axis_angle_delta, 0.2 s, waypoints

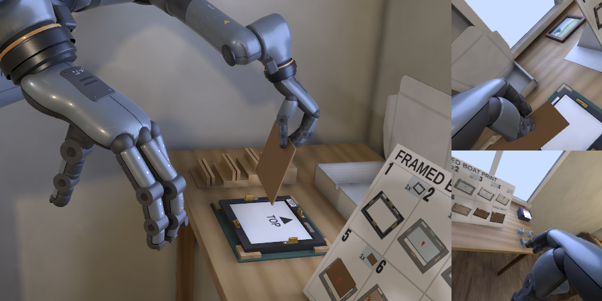R 528 -274 341, 0 0 -100, 100 0 0, 96, tips 17 -13 122, 29 106 123, 6 107 125, -18 107 121. L 523 407 182, -21 -12 -97, -88 -41 24, 0, tips 17 -37 123, 24 -52 125, 6 -52 124, -13 -50 121. Base. Camera 789 -700 587, -32 88 -35, 93 36 5

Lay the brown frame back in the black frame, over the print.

right position: 0.1 -0.1 -0.1; thumb: 0.0 0.0 0.0
left position: 0.1 -4.8 -0.9; rotation: -0.56 0.52 -0.64 0.7; thumb: 0.2 -1.8 -0.8; index: -0.1 1.0 -0.4; middle: 0.0 0.3 -0.2; ring: 0.0 0.3 -0.1
base: 0.0 0.0 0.0
